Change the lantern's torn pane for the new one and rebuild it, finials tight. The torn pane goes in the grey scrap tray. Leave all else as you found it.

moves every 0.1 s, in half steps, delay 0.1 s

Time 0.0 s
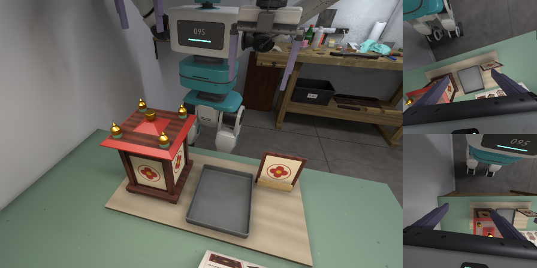C538 R448528426500600500592500460128e408476488 L534553377500600500592500460128e598492414

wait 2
L500500496498500502500
L502500492496498504500
L502500488494498506500
L502498482490498508500e516502514
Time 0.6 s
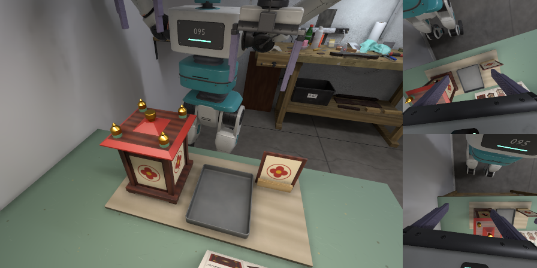C538 R448528426500600500592500460128e408476488 L534553375498600498592501461128e599492414

L501496476486498512500e522502519
L503494472484496514500e528506521
L503494470482496516500e532512521
L501492466480498518500e535516523
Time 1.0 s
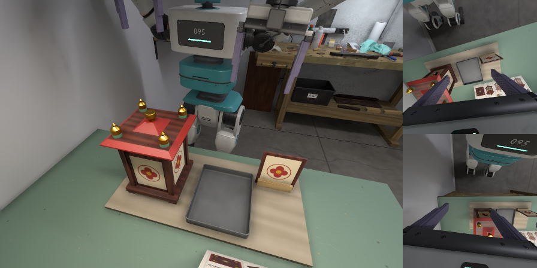C538 R448528426500600500592500460128e408477488 L534552369487598486592507463128e606494419

L497488462479498522500e539520525
L495484460475498525500e541524527
L493480460473500527500e543528529
L487476462471502529500e545538527
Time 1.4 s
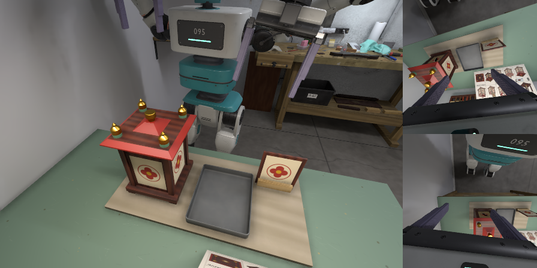C538 R448528426500600500592500460128e408477488 L533548361470590468591517461128e614499425

L481470466469504533500e543544525
L473462471469506535500e543550523
L465454477467510537500e538556519
L456446485463514539500e534562515
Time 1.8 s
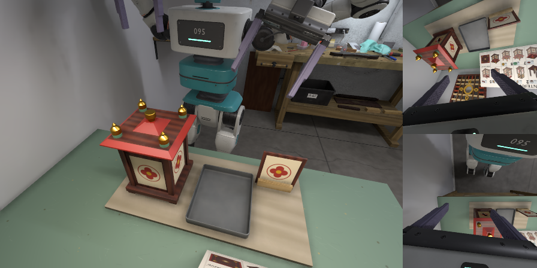C538 R448528426500600500592500460128e408476488 L528540354447569451582529451128e623510430

L448434497461516541500e530570509
L440420509459518543500e524574501
L436408521455522543500e516570496
L437396531449526543500e510568490
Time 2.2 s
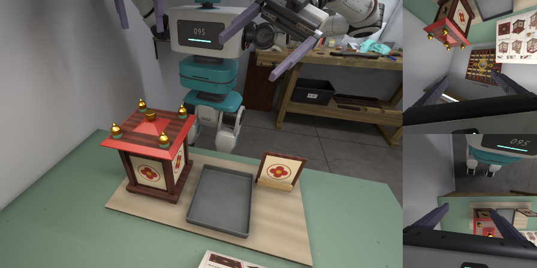C538 R448528426500600500592500460128e408477488 L515523356423531445564534431128e629525430

L447382537441524541500e502568480
L463372537429520536500e495564474
L481370532413514530500e489552472
Re498498500 L499378526400502522500e487538474
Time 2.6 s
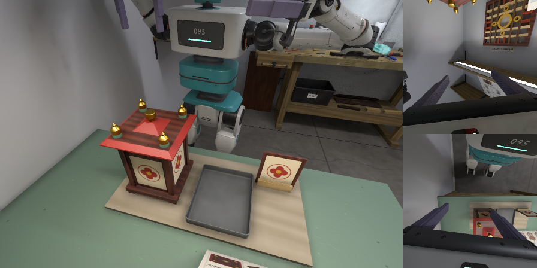C538 R448528426500600500592500460128e408476488 L507496364413481455545504411128e628537426

Re498502500 L514396520390492513500e487526476
L517412528378484505500e487522472
Re500500500 L515444532382478501500e485516476
L507476542388478499500e487510476
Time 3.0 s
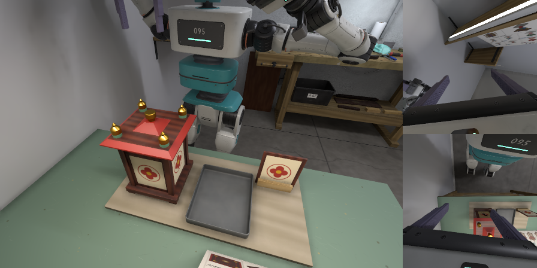C538 R448528426500600500592500460128e408476488 L510479370418448478554439442128e625541421

L495502558388484495500e487506476
L486524572390490493500e485502474
L478546585396498490500e483498472
L472562593400506486500e481494470
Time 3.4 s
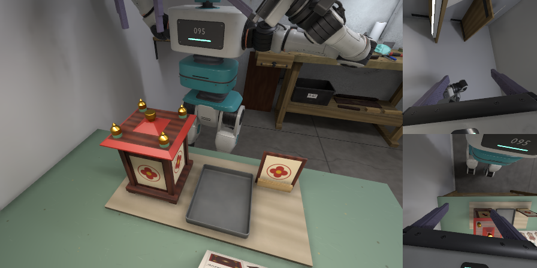C538 R448529426500600500592500460128e408476488 L507483385415450516552415510128e622542416

L472572593406514484500e479490468
L478580585416518482500e477484469
Re498500500 L484586572423520478500e475478473
L489586556429520474500e473472473
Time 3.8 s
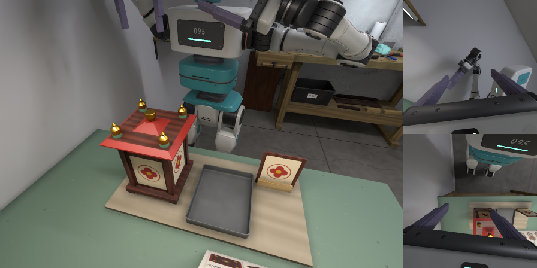C538 R448528426500600500592500460128e408476488 L502500403415484550546432557128e617538410

L495588540433520472500e473468475
L501588522437518469500e473464477
L510584506441516467500e476462481
L518578490443514465500e478460485
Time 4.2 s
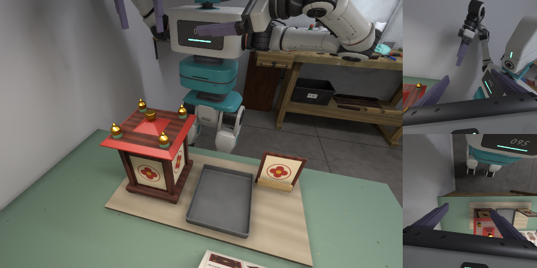C538 R448528426500600500592500460128e408477488 L502519409424529558543455578128e612531405

L523572475447510465500e480462488
L529562467451508467500e482462492
L533552459457506467500e484460496
L537540455461504467500e486458500
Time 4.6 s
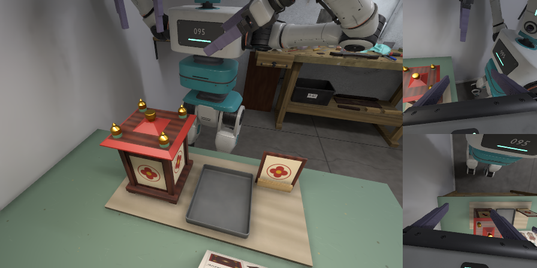C538 R448528426500600500592500460128e408477488 L508532403438562547540474588128e609525404

L539530453463502469500e488462502
L539522455465500471500e490468502
L537514459471498475500e490472502
L535508461475496477500e492474504
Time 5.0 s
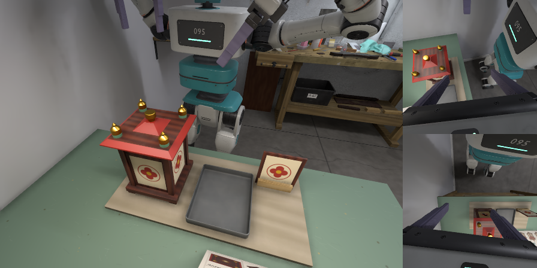C538 R448528426500600500592500460128e408477488 L517538392456586526536490593128e606516404

L533502465480496478500e492476504
L529498471482498482500e494480504
L523498477486498486500e496484504
L518498484490498490500e498488504
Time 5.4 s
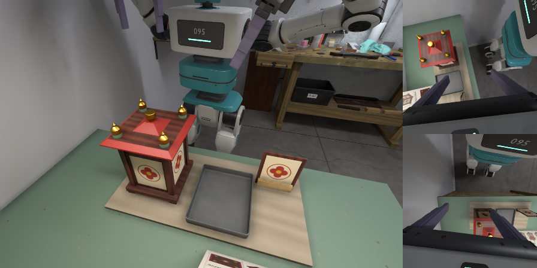C538 R448528426500600500592500460128e408477488 L523538386468594513533498594128e605511405

L512498488494498494500
L506500494
L502500500498500498500
hold
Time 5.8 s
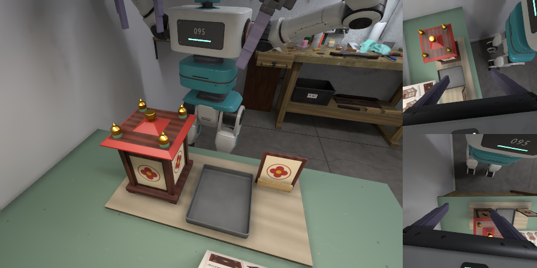C538 R448528426500600500592500460128e408477488 L525538384471595510533500595128e605511405

L500500500
hold
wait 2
B500500504
B500500511
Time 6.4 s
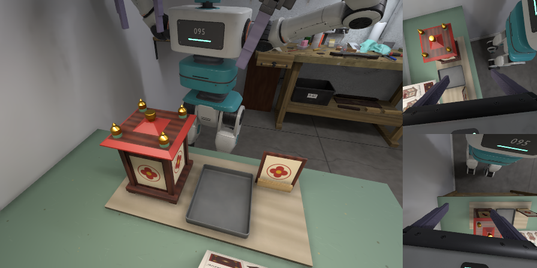C538 R448528426500600500592500461128e408477487 L526538384471595510532500595128e605511406

B500500519
B500500528
B500500536
R502500500 L502500500 B500500544
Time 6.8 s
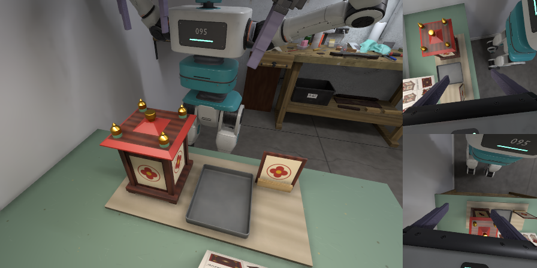C538 R454528421500600500595500468128e409477479 L535538386470595507525500597128e612511414

B500500551
R502500498 B500500557
B500500563
B500500568
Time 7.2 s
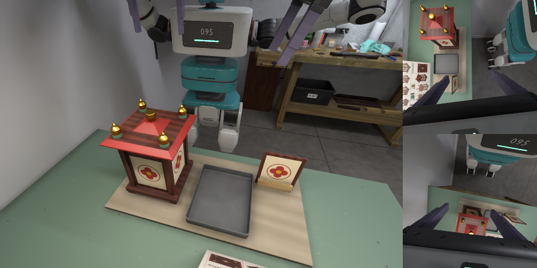C538 R466528414500600500598500482128e412476467 L551538391469595503510500599128e621511427

B500500572
L501500502 B500500576
B500500579
B500500581
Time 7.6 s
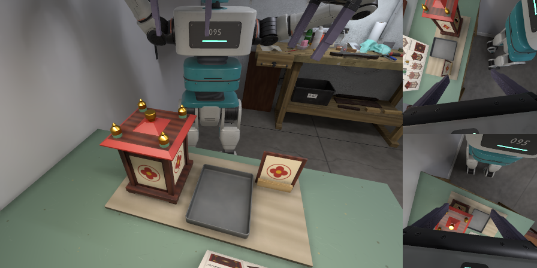C538 R488528406500600500600500508128e424476442 L576538405470595495485500599128e636511461

B500500582
B500500582
B500500581
B500500579
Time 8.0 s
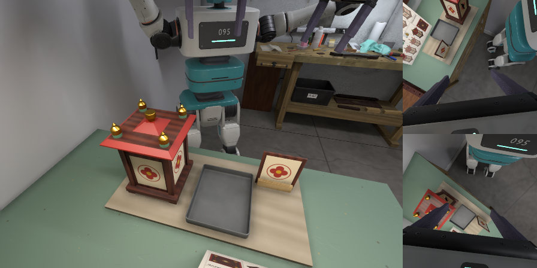C538 R511528404500600500595500532128e440476422 L597538425472595487461500592128e641511494

B500500577
B500500574
B500500570
B500500564
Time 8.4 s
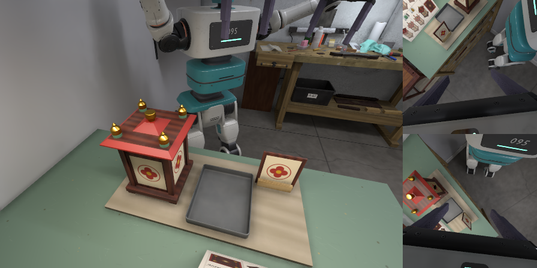C538 R532528407500600500585500553128e459476409 L611538447475595481441501581128e639511524

B500500558
B500500552
L499500498 B500500546
B500500539
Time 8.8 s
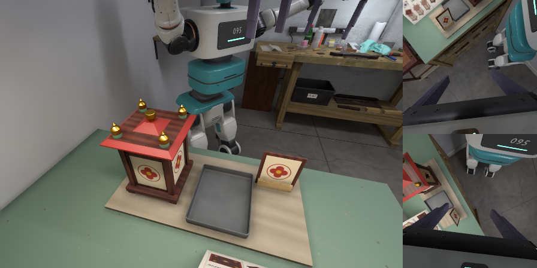C538 R545528411500600500576500565128e471476403 L617538462478595478430501571128e634511540

B500500530
R497500499 B500500522
L499500498 B500500514
hold
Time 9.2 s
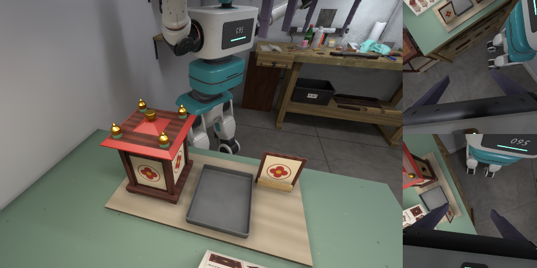C538 R552528415500600500571500571128e480477400 L619538471480595476424500565128e629511552

L501500497 B508500501
B521500499
B535500500
B546500500
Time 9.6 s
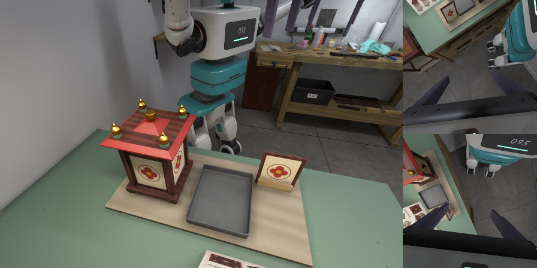C538 R558528410500600500570500571128e486476394 L625538466481595476424501565128e634511547

L501502497501500502500 B555500500
L500500500 B559500500
B559500500
B555500500
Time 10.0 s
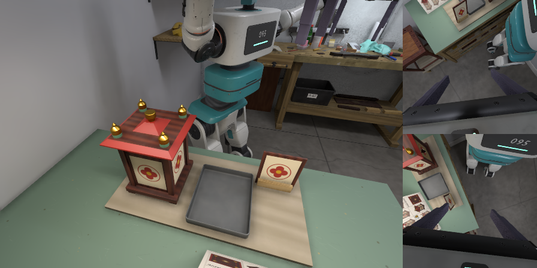C538 R573528394500600500570500571128e499477381 L641538450480595476424500565128e647511534

B548500500
B537500500
B523500500
hold
